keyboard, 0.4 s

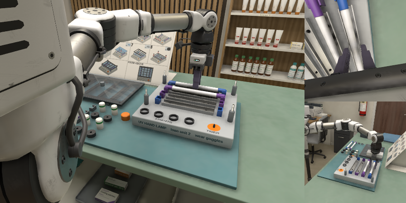R 169 312 713, 0 100 0, 37 0 93, 27. Base. Camera 394, 0 48 88, 100 -1 0

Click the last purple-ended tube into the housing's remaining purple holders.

> a27 r34 s7
